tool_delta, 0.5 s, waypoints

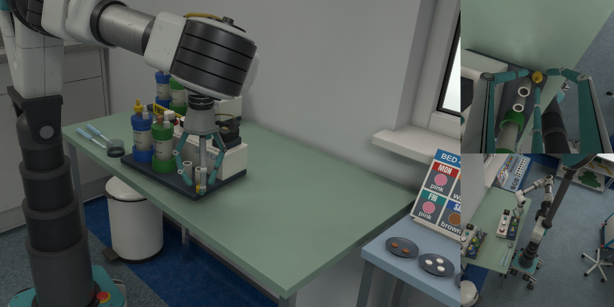R -55 553 965, 0 100 0, -78 0 -62, 46, tips 0 -29 199, 26 15 200, -25 15 199. Base. Camera 1394, 1 44 90, 100 -3 0

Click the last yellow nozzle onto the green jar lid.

R499500499500500500489t500505500i495497500m504498500 B500500500
